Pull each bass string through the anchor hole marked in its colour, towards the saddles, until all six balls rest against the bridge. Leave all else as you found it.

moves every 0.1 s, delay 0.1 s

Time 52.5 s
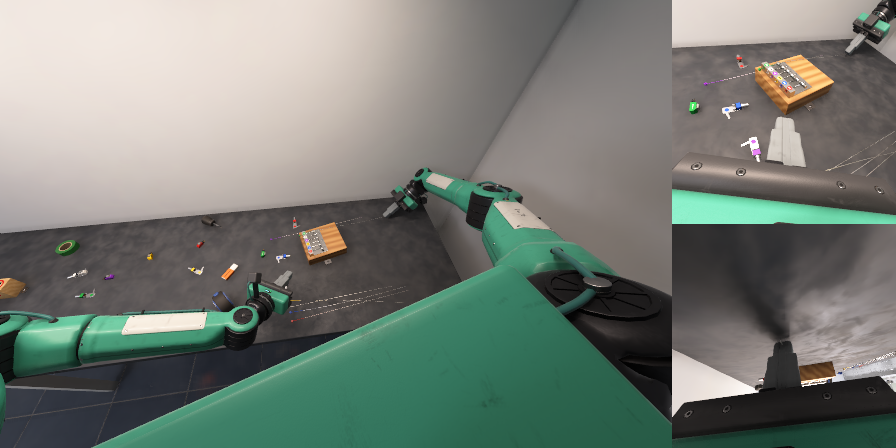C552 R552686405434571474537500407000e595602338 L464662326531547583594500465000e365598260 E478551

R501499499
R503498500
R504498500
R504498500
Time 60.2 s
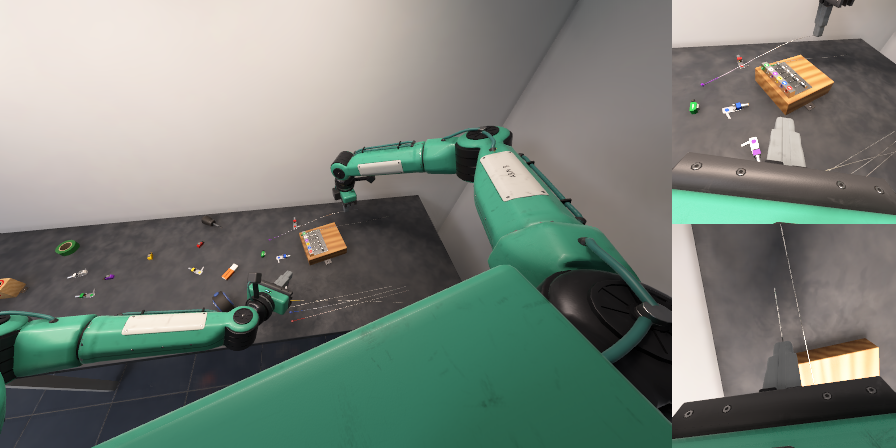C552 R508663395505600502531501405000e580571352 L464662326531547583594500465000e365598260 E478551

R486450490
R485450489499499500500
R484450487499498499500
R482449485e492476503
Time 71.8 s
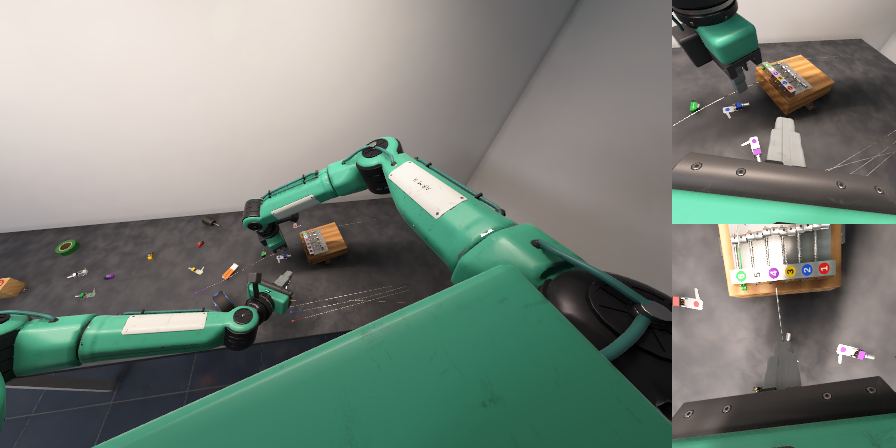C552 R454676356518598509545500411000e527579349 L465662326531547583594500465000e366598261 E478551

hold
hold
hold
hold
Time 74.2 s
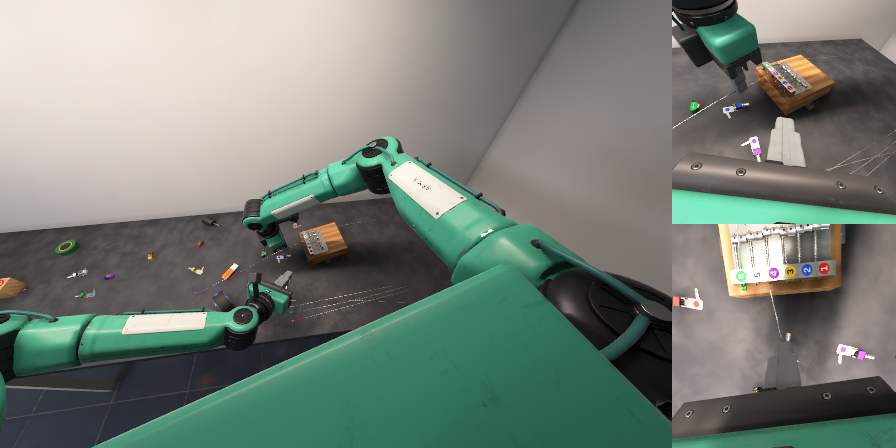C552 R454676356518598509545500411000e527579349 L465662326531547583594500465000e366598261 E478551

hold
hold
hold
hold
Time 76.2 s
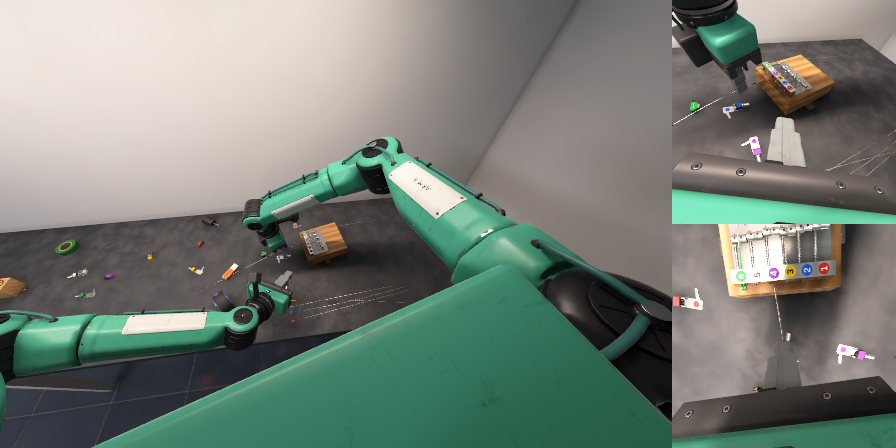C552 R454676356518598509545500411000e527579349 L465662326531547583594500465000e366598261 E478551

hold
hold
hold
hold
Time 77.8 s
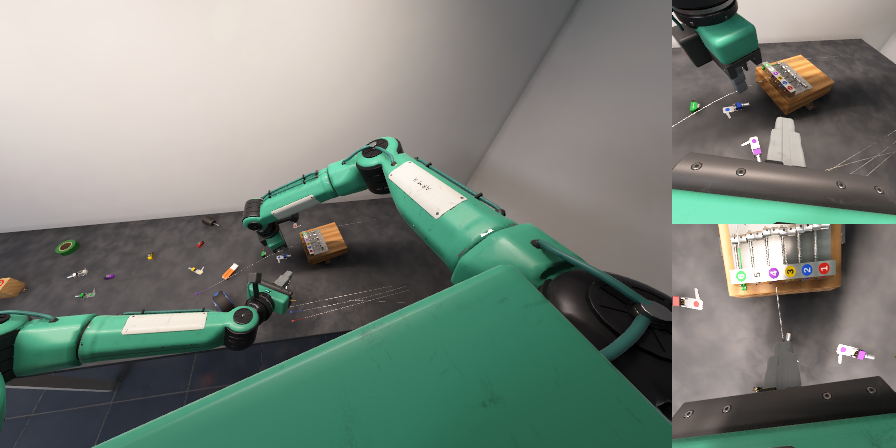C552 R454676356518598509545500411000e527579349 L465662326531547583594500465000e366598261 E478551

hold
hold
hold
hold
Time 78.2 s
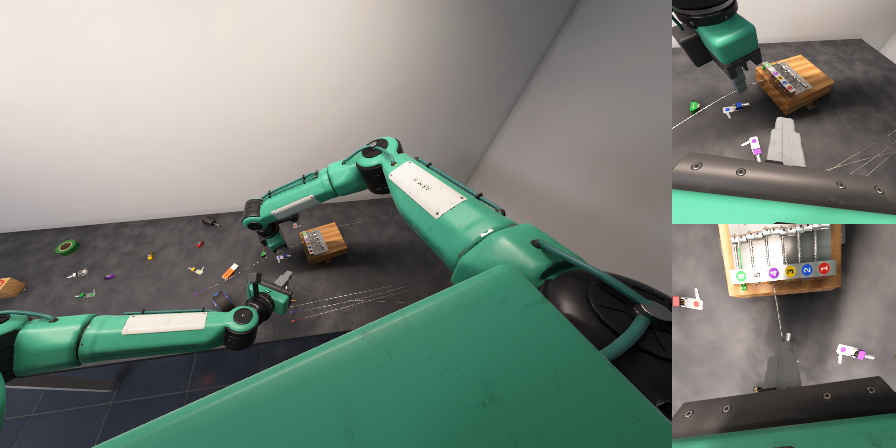C552 R454676356518598509545500411000e527579349 L465662326531547583594500465000e366598261 E478551

hold
hold
hold
hold
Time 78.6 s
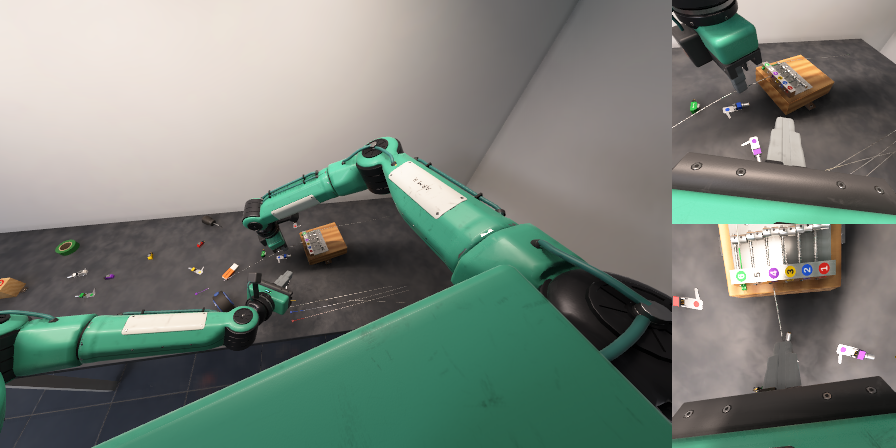C552 R454676356518598509545500411000e527579349 L465662326531547583594500465000e366598261 E478551

hold
hold
hold
hold
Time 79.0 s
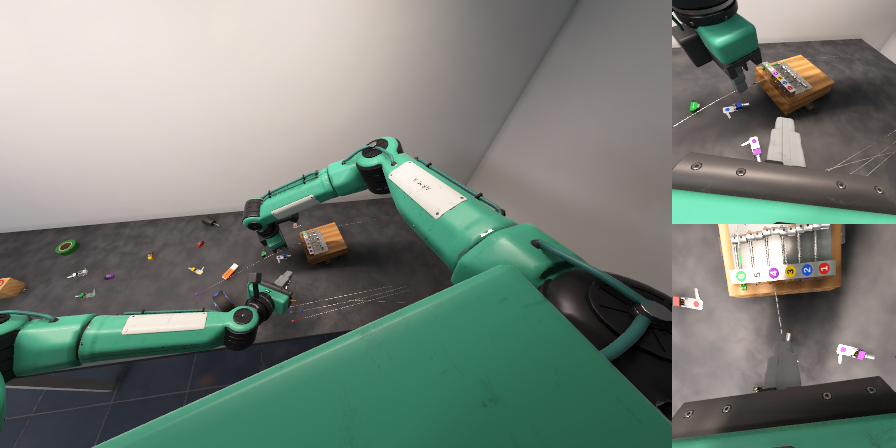C552 R454676356518598509545500411000e527579349 L465662326531547583594500465000e366598261 E478551

hold
hold
hold
hold
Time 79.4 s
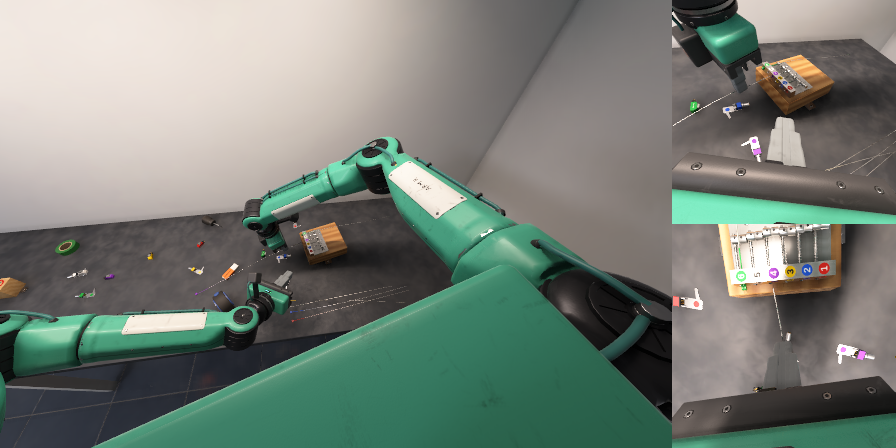C552 R454676356518598509545500411000e527579349 L465662326531547583594500465000e366598261 E478551

hold
hold
hold
hold
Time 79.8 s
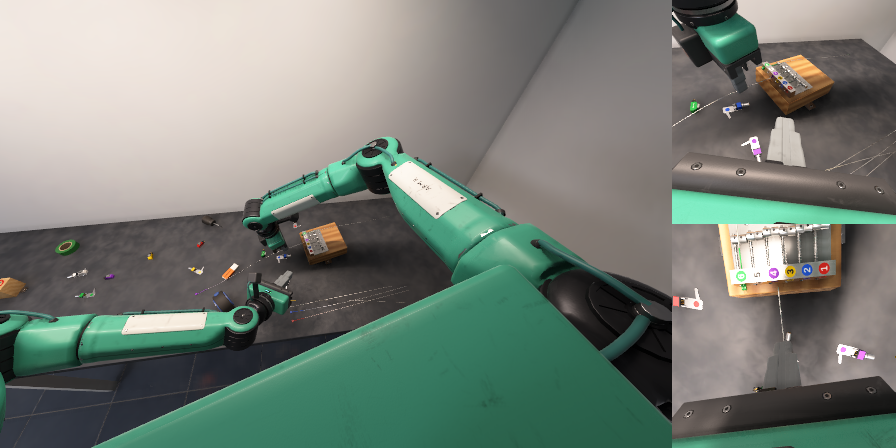C552 R454676356518598509545500411000e527579349 L465662326531547583594500465000e366598261 E478551

hold
hold
hold
hold
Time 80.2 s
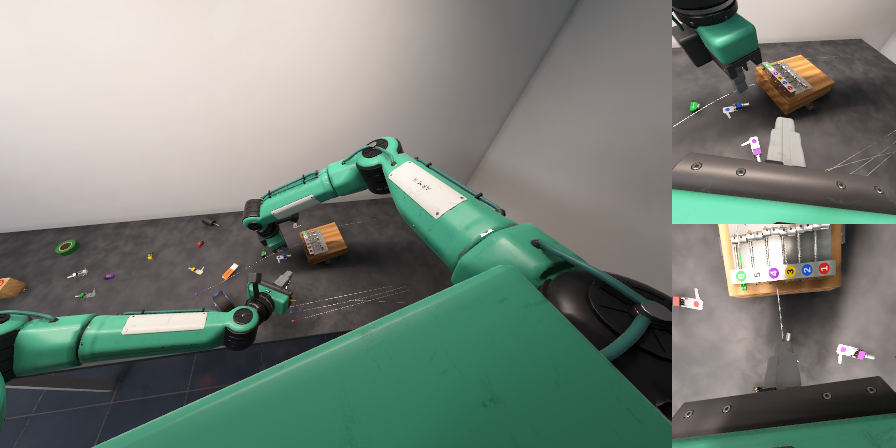C552 R454676356518598509545500411000e527579349 L465662326531547583594500465000e366598261 E478551

hold
hold
hold
hold
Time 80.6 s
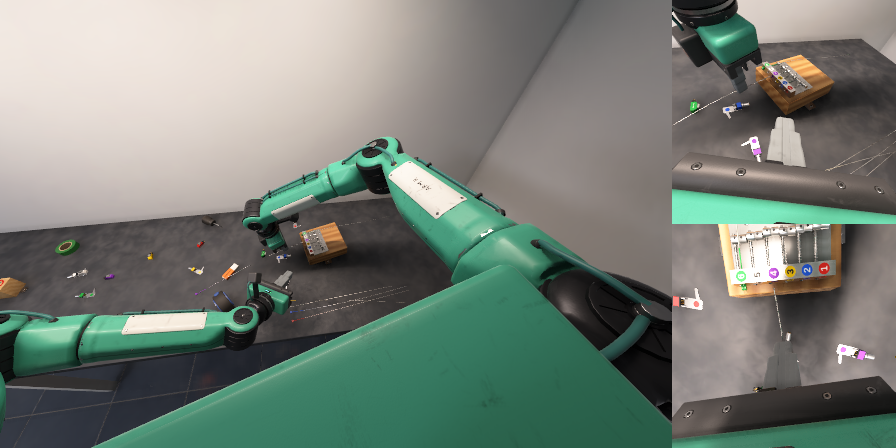C552 R454676356518598509545500411000e527579349 L465662326531547583594500465000e366598261 E478551

hold
hold
hold
hold
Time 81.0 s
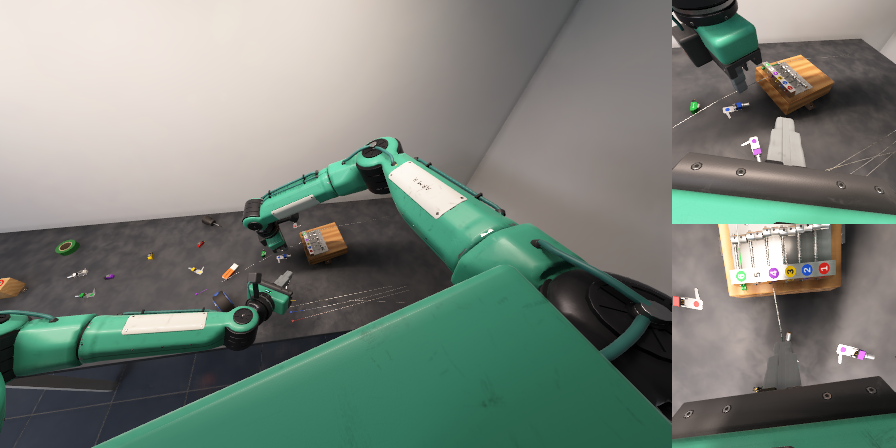C552 R454676356518598509545500411000e527579349 L465662326531547583594500465000e366598261 E478551

hold
hold
R501501499501500497500
R502502499502500495500
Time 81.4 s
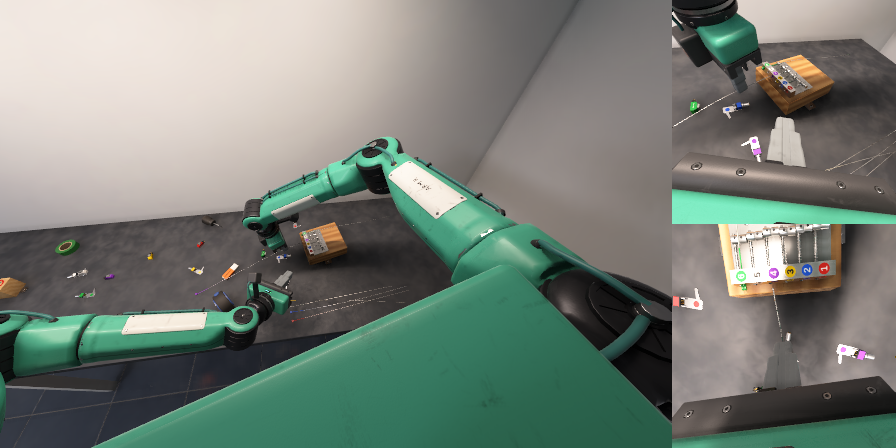C552 R454677356520598510545500411000e526579349 L465662326531547583594500465000e366598261 E478551

R502504499503500493500
R502504500504500492500
R502504500504500493500
R502502499503500495500
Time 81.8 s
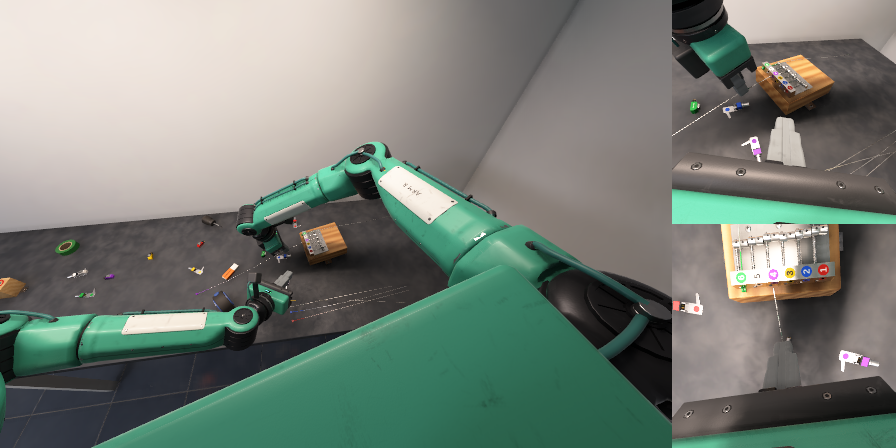C552 R455679356530594514545499411000e520581346 L465662326531547583594500465000e366598261 E478551

R502501499502500497500
hold
hold
hold
hold
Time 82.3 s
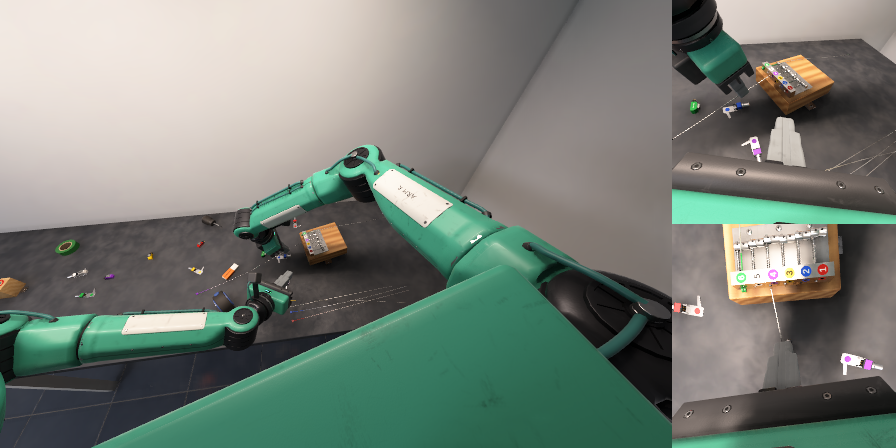C552 R455679356532593516545500411000e518581345 L465662326531547583594500465000e366598261 E478551

R502499499
R503500500
hold
hold
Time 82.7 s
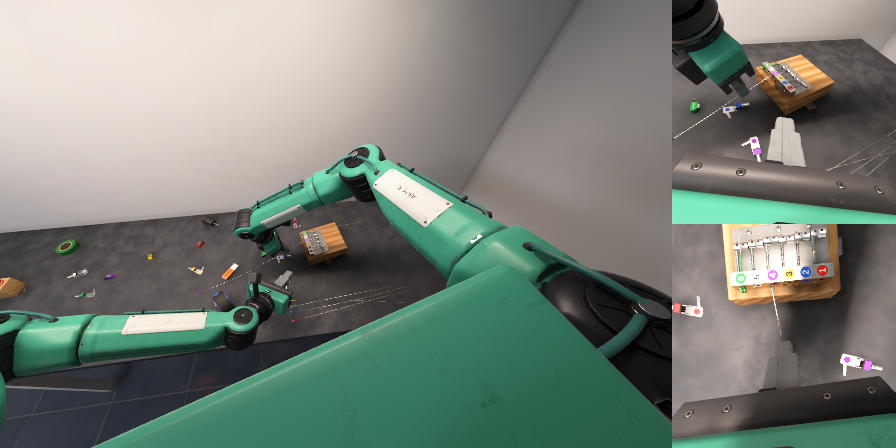C552 R455680357532593516545500411000e518581345 L465662326531547583594500465000e366598261 E478551

R501499499
hold
hold
hold
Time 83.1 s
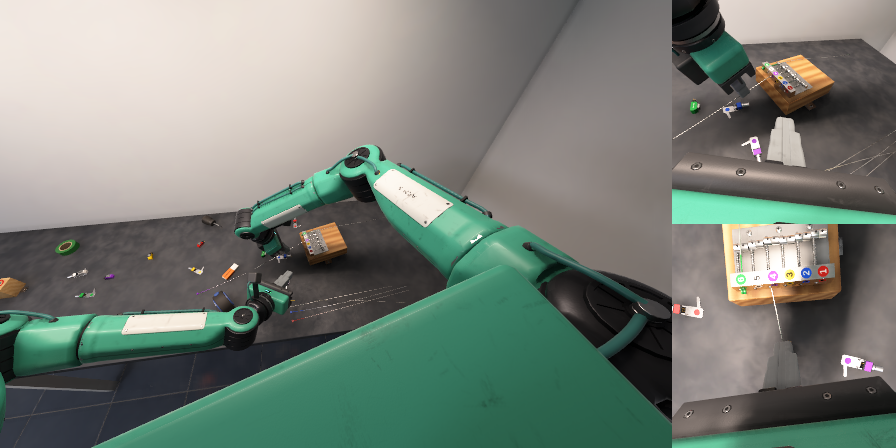C552 R455680357532593516545500411000e518581345 L465662326531547583594500465000e366598261 E478551

hold
hold
hold
hold
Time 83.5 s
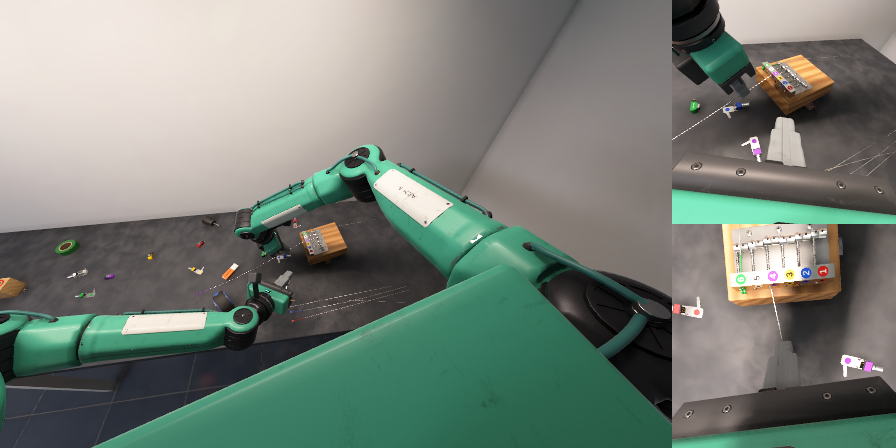C552 R455680356532593516545500411000e518581345 L465662326531547583594500465000e366598261 E478551

hold
hold
hold
hold
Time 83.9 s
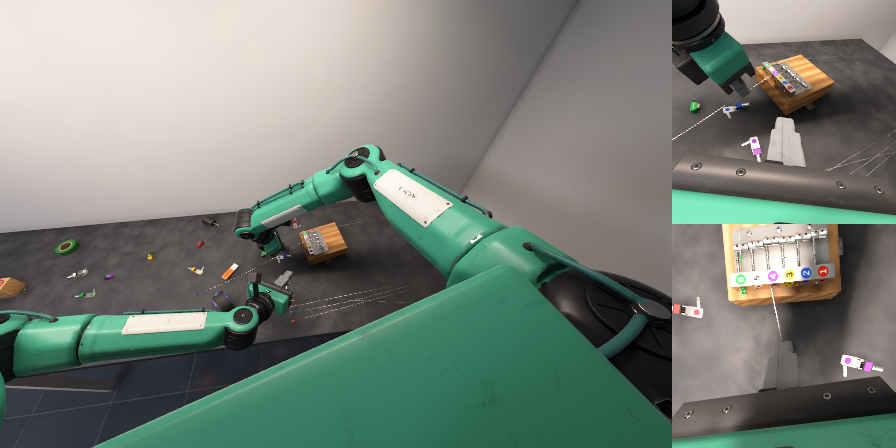C552 R455680356532593516545500411000e518581345 L465662326531547583594500465000e366598261 E478551

hold
hold
hold
hold
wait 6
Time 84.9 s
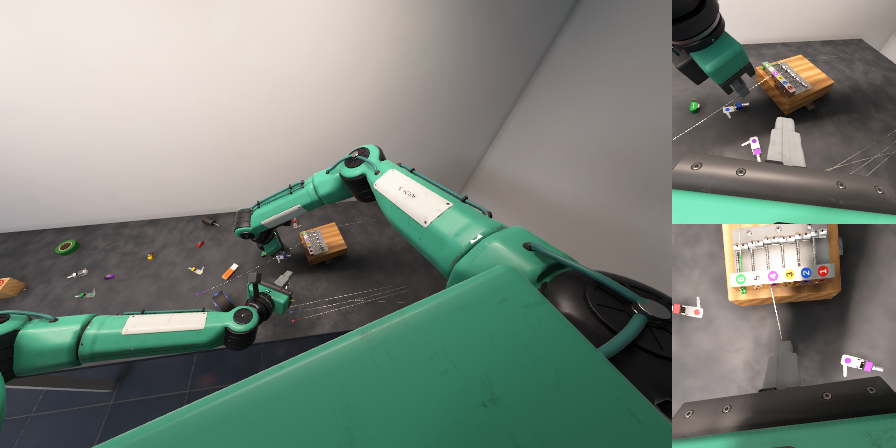C552 R455680356532593516545500411000e518581345 L465662326531547583594500465000e366598261 E478551

hold
hold
hold
hold
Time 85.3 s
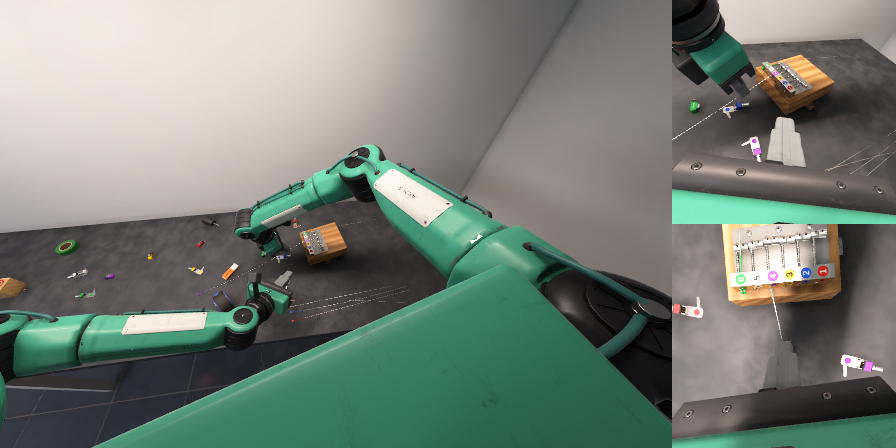C552 R455680356532593516545500411000e518581345 L465662326531547583594500465000e366598261 E478551

hold
hold
hold
hold
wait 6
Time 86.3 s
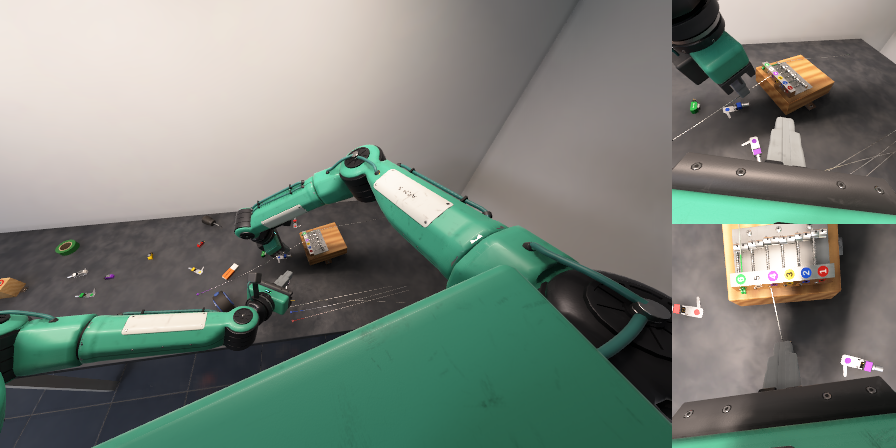C552 R455680356532593516545500411000e518581345 L465662326531547583594500465000e366598261 E478551

hold
hold
hold
hold
hold
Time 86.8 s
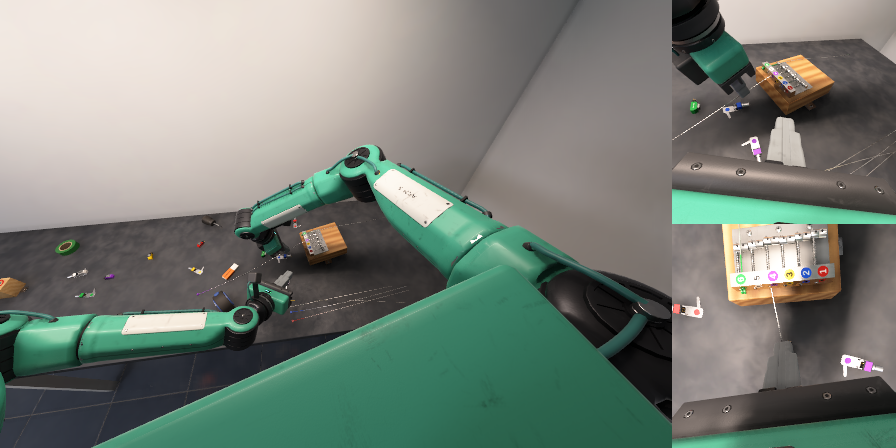C552 R455680356532593516545500411000e518581345 L465662326531547583594500465000e366598261 E478551

hold
hold
hold
hold
hold
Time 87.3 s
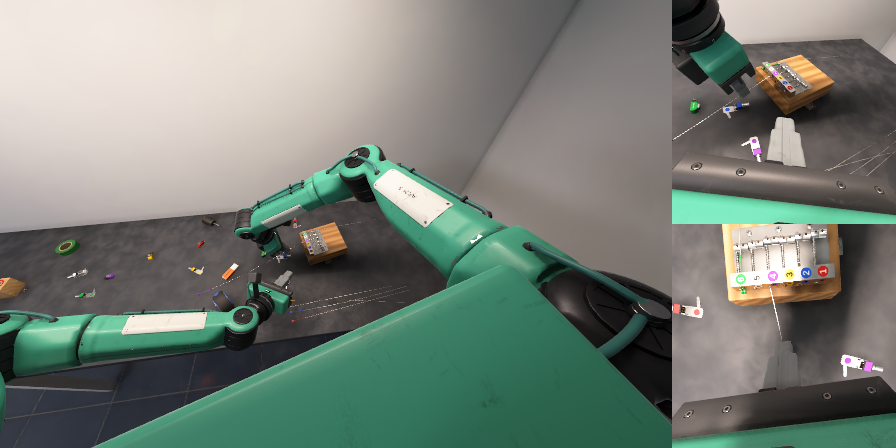C552 R455680356532593516545500411000e518581345 L465662326531547583594500465000e366598261 E478551

hold
hold
hold
hold
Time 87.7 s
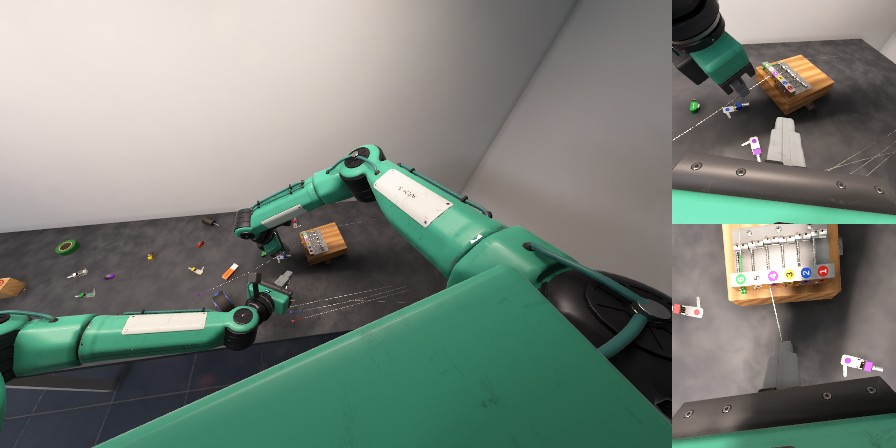C552 R455680356532593516545500411000e518581345 L465662326531547583594500465000e366598261 E478551

hold
hold
hold
hold
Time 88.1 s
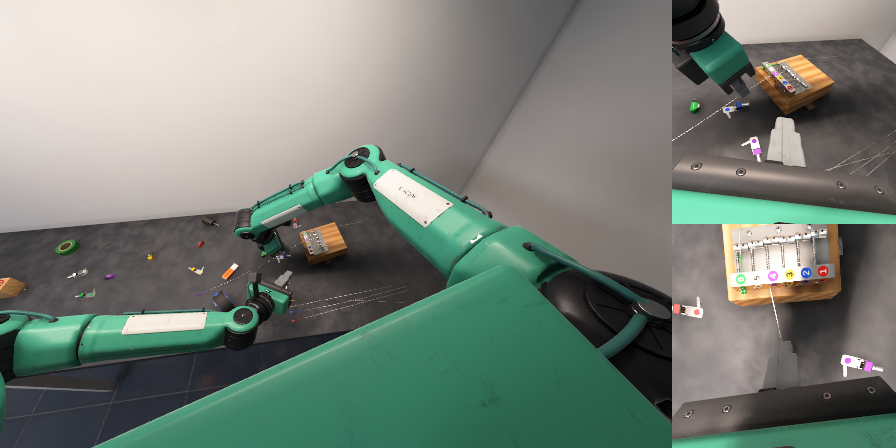C552 R455680356532593516545500411000e518581345 L465662326531547583594500465000e366598261 E478551

hold
hold
hold
hold
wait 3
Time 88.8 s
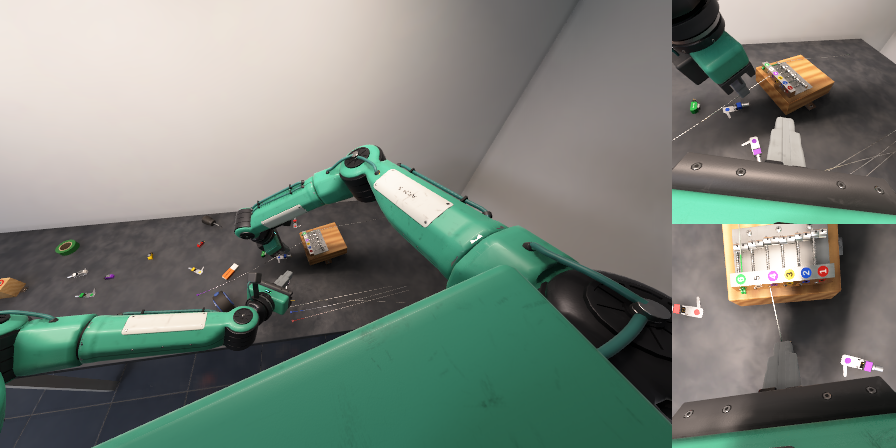C552 R455680356532593516545500411000e518581345 L465662326531547583594500465000e366598261 E478551

hold
hold
hold
hold
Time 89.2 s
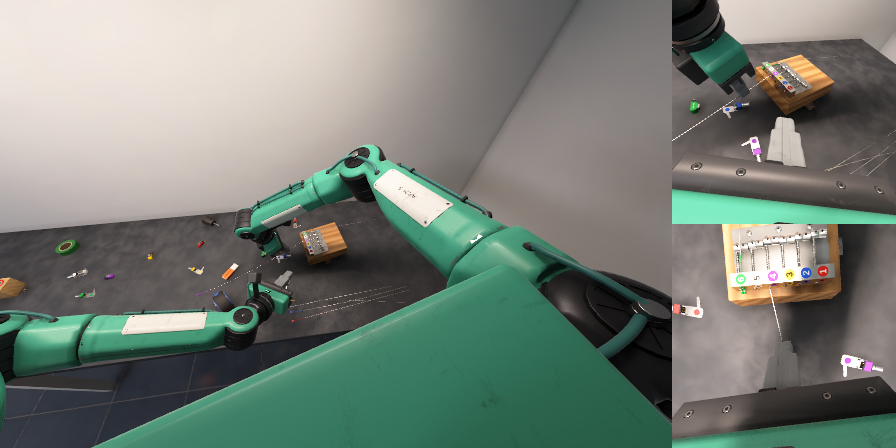C552 R455680356532593516545500411000e518581345 L465662326531547583594500465000e366598261 E478551

hold
hold
R502499498
R503499496
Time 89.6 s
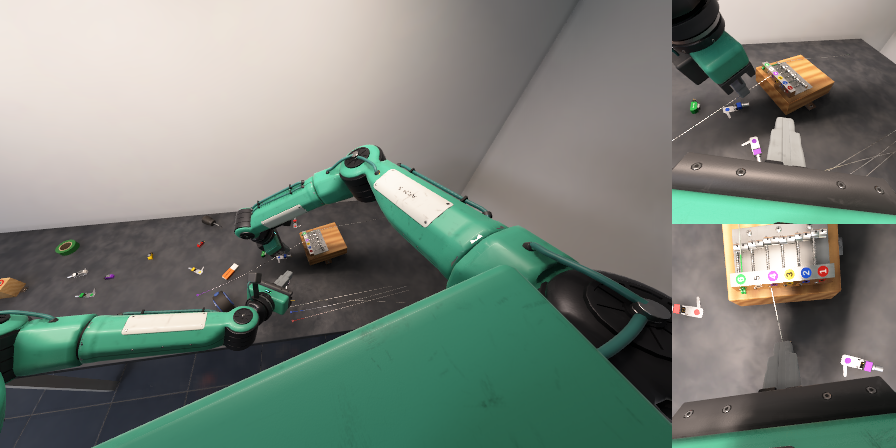C552 R455680356532593516545500411000e518581345 L465662326531547583594500465000e366598261 E478551

hold
hold
hold
hold
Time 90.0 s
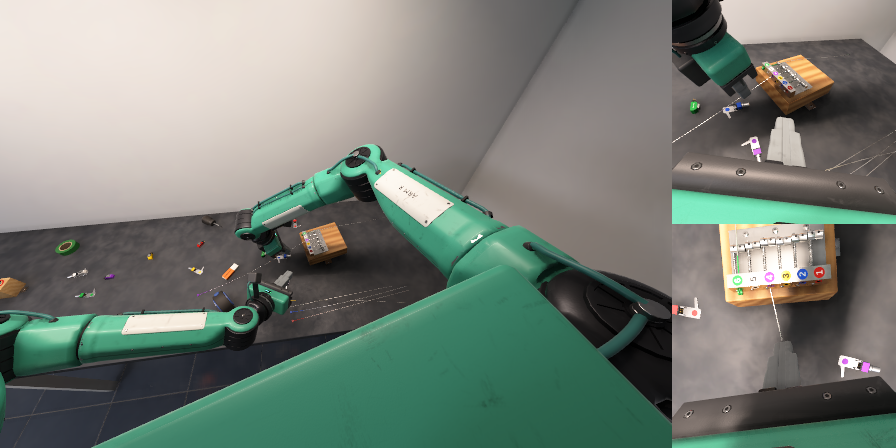C552 R456680356532593516545500411000e519581346 L465662326531547583594500465000e366598261 E478551

hold
hold
hold
hold
hold
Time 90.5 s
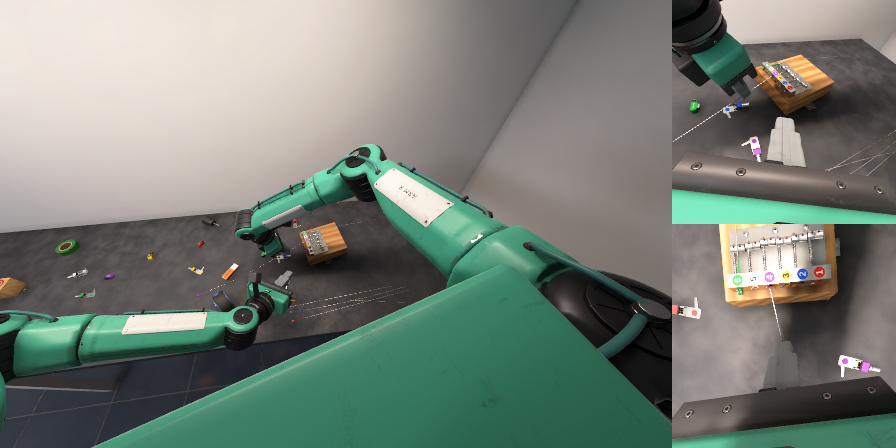C552 R456680356532593516545500411000e519581346 L465662326531547583594500465000e366598261 E478551

hold
R502500499
hold
R504499500
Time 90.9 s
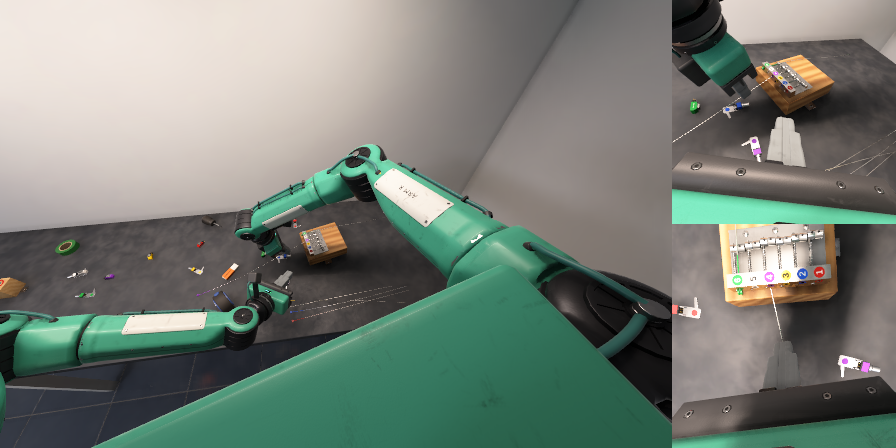C552 R456680356532593516545500411000e519581346 L465662326531547583594500465000e366598261 E478551

R505498500
R505498501
R504498501
R503498501
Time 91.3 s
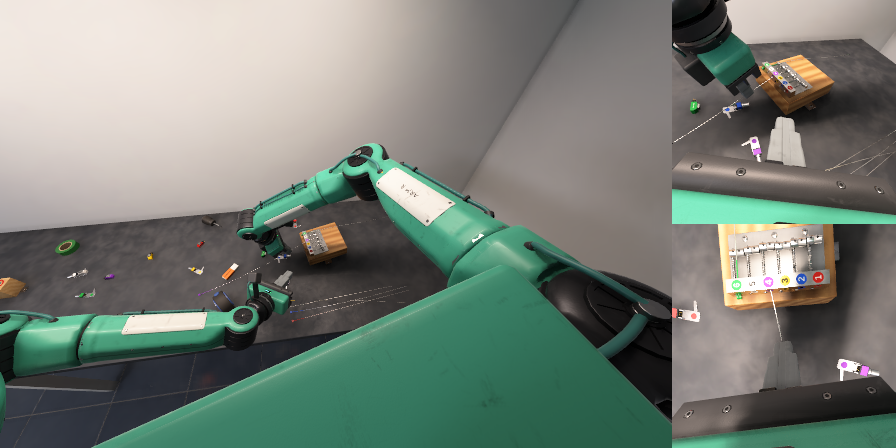C552 R457679356532593516545500411000e520581346 L465662326531547583594500465000e366598261 E478551

hold
hold
hold
hold
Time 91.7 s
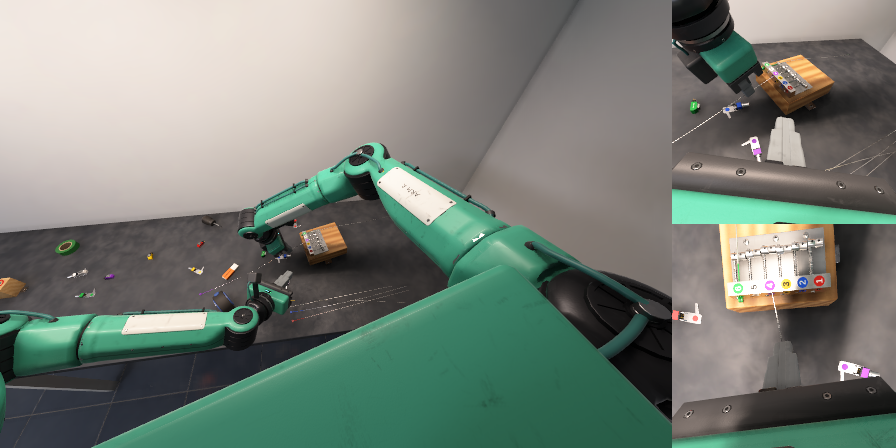C552 R458679356532593516545500411000e521581346 L465662326531547583594500465000e366598261 E478551

hold
hold
hold
hold
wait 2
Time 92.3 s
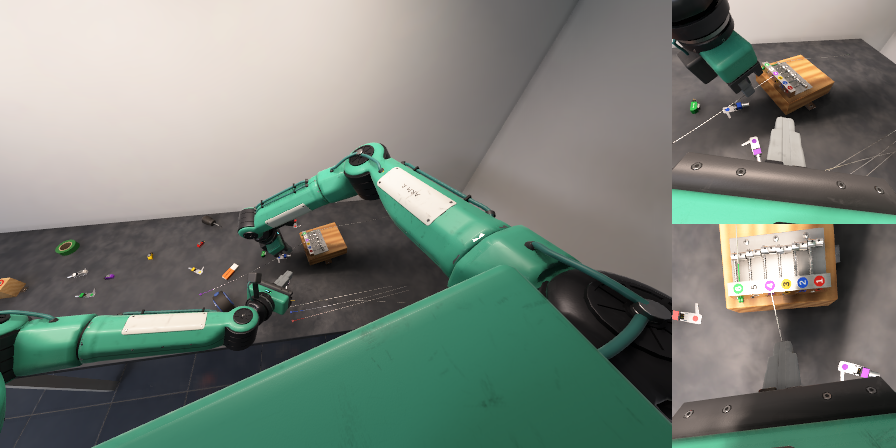C552 R458679356532593516545500411000e521581346 L465662326531547583594500465000e366598261 E478551

hold
hold
hold
hold
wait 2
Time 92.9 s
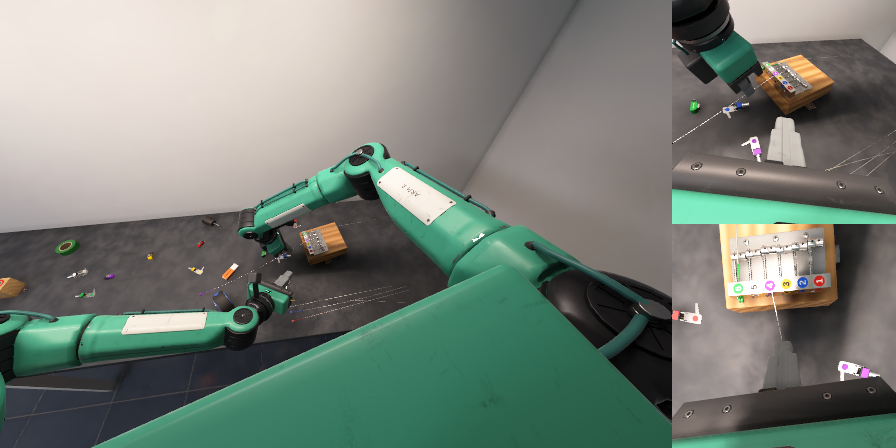C552 R458679356532593516545500411000e521581346 L465662326531547583594500465000e366598261 E478551

hold
hold
hold
hold
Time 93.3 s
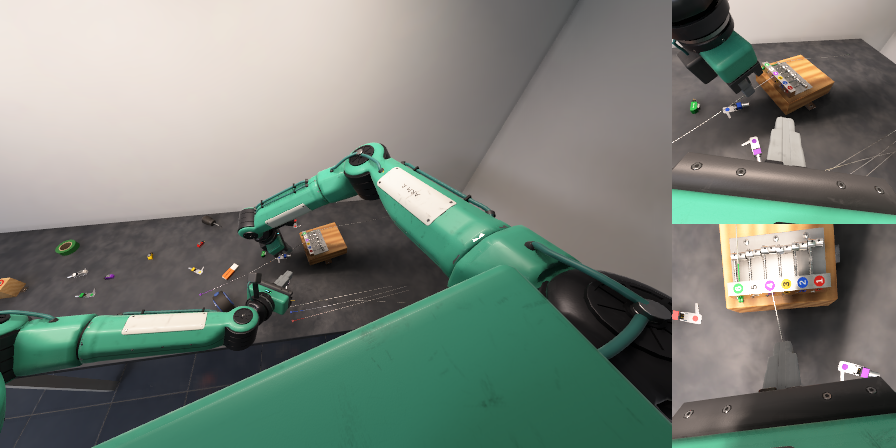C552 R458679356532593516545500411000e521581346 L465662326531547583594500465000e366598261 E478551

hold
hold
R503498500499501501500
R506498502499502502500
R509497504499503503500
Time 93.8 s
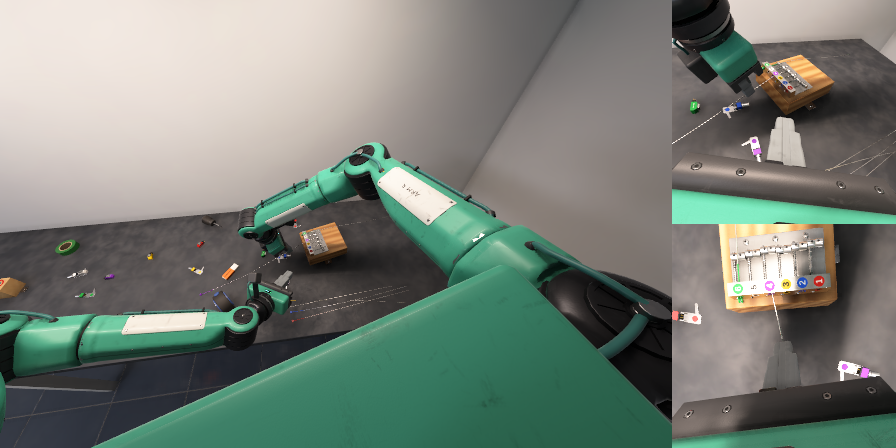C552 R458679357532594515544499410000e523581347 L465662326531547583594500465000e366598261 E478551

R510496505498503504500
R512495506498504505500
R512495506498504506500e519495507
R512496507497504506500
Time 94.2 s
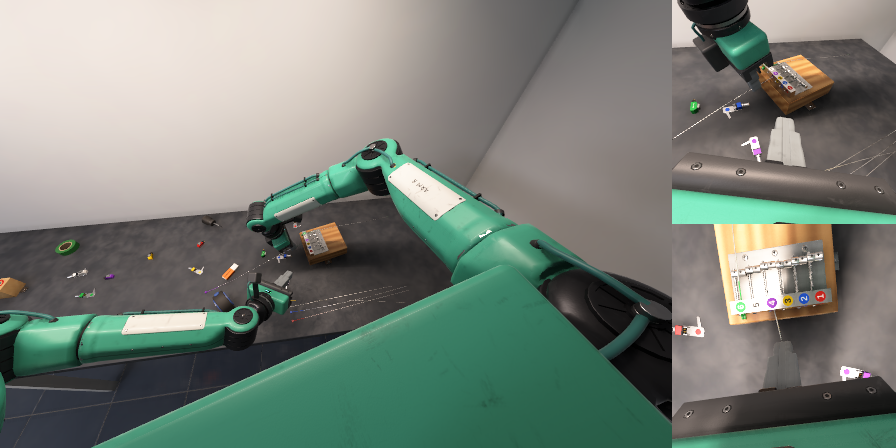C552 R462678359526596511539500408000e531579350 L465662326531547583594500465000e366598261 E478551

R511496506497504505500
R509497504498503503500
R506498502499502502500
R503499500
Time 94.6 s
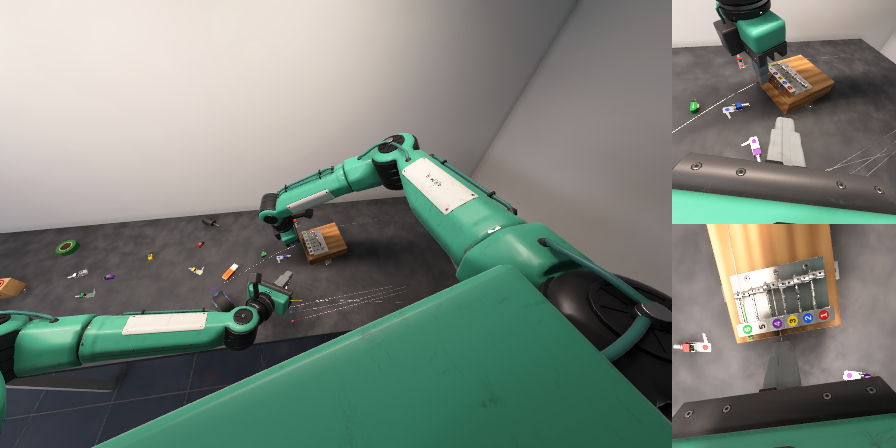C552 R466677362521598506535499406000e537578352 L464662326531547583594500465000e366598261 E478551

R501499499500500501510
hold
hold
hold
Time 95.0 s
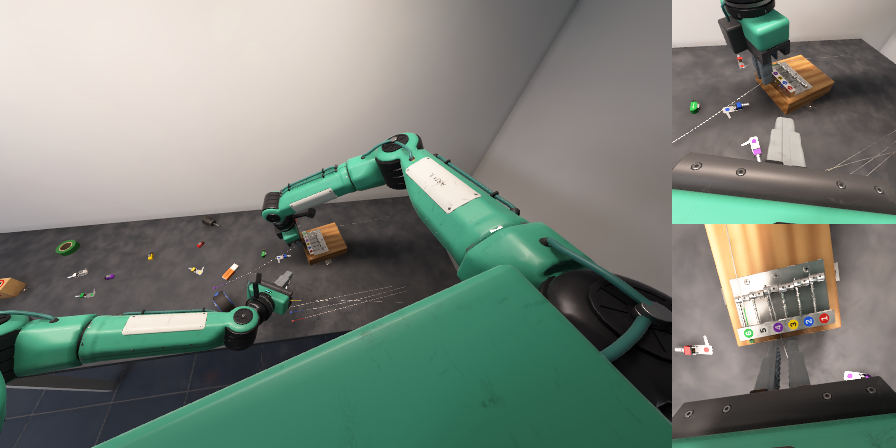C552 R467677362519598506534499406010e538578352 L465662326531547583594500465000e366598261 E478551

R501498499
R501495499499500502500
R501492500498499505500
R503489500497498510500
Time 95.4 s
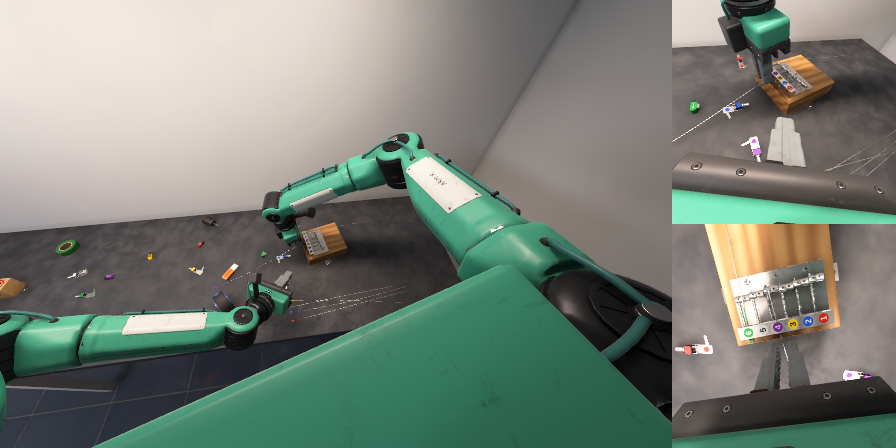C552 R467675362517598505534499406010e541577353 L465662326531547583594500465000e366598261 E478551

R504487500496498515500
R507488502495499516500
R510492502494500516500
R512494503493500517500e541505499
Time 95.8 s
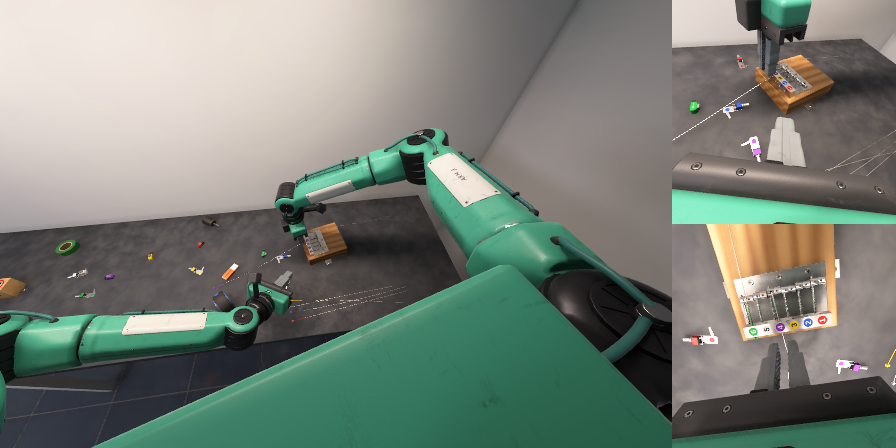C552 R468670363496600499537500407010e558577354 L464662326531547583594500465000e366598261 E478551

R512495503493500517500
R511496503493500517500
R510499503494500516500
R509503503494500516500
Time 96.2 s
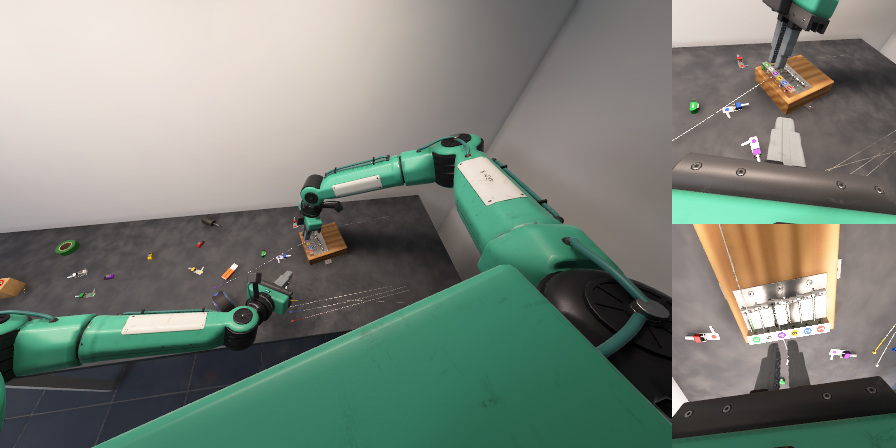C552 R473668365471595488536500407010e575581352 L464662326531547583594500465000e366598261 E478551

R508506502494500516500
R508507502495500513500
R506507502496500509500
R503508501498500505500
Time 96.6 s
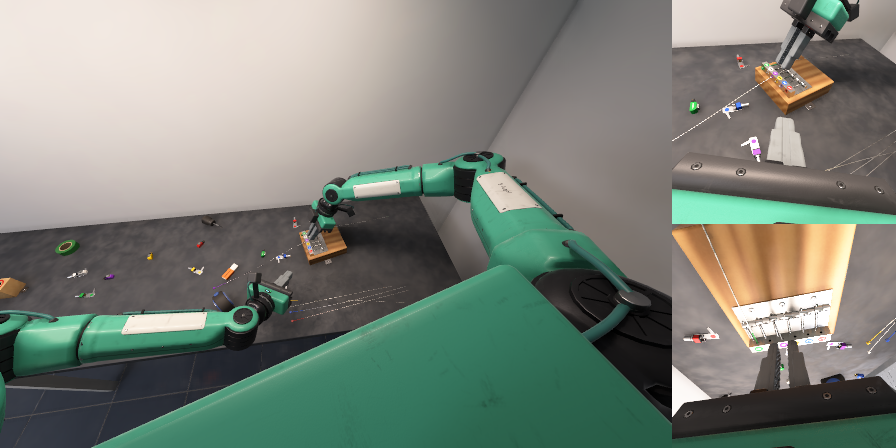C552 R476671367452586481536500407010e585589347 L464662326531547583594500465000e365598261 E478551

R500509499
R499507498500500501500
R500504498
R500501499
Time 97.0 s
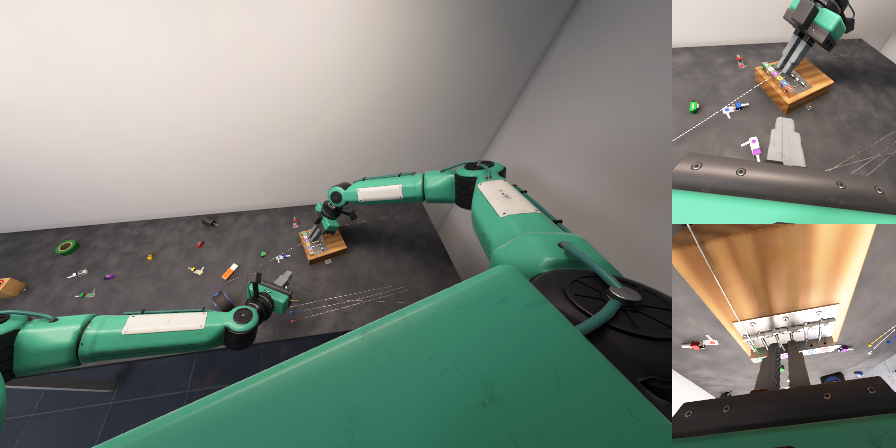C552 R477675367449584480537500407010e585592346 L464662326531547583594500465000e366598261 E478551

hold
hold
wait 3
R499499498
hold
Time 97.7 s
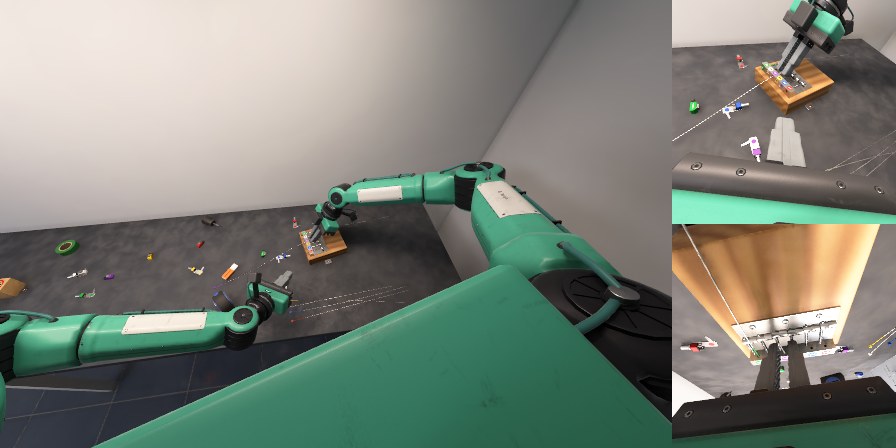C552 R477675367449584480537500407010e584592346 L464662326531547583594500465000e366598261 E478551

hold
hold
R500498499500500500490
Re497497502
hold
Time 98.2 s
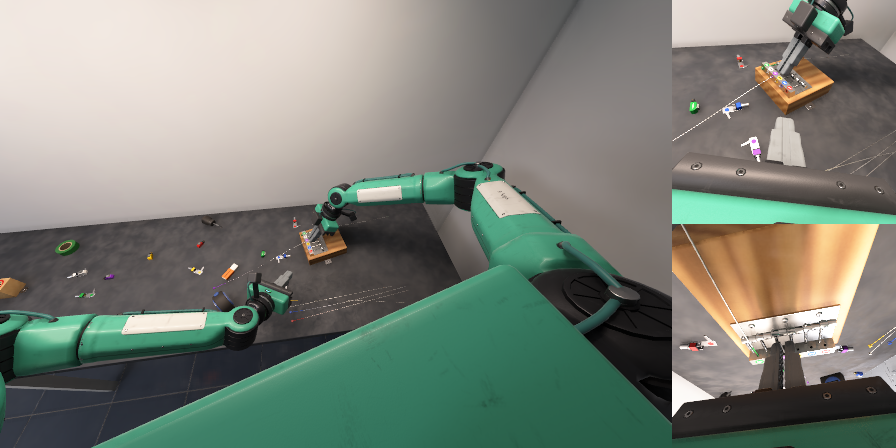C552 R476675367449584480537500407000e584591347 L464662326531547583594500465000e366598261 E478551

R500499499
R501499499
R502498499
R505496501
